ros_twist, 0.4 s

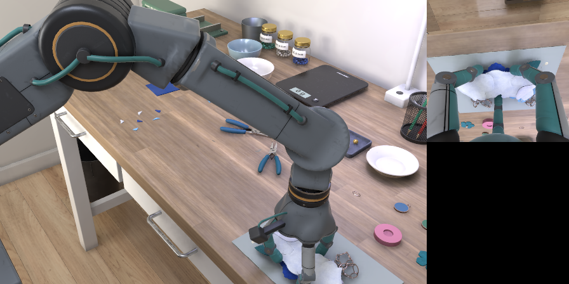R 562 -336 21, 0 0 -100, 57 82 0, 66, tips 0 -38 146, 30 15 146, -43 26 147. Camera 142 -667 621, 49 66 -57, 80 -60 0

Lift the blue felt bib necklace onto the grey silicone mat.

twist: {linear: {x: 0.000, y: 0.000, z: 0.000}, angular: {x: 0.00, y: 0.00, z: 0.00}}
gripper: {position: 0.051}
thumb: {thumb_x: 0.000, thumb_y: 0.000, thumb_z: 0.000}
index: {index_x: 0.000, index_y: 0.000, index_z: 0.000}
middle: {middle_x: 0.000, middle_y: 0.000, middle_z: 0.000}
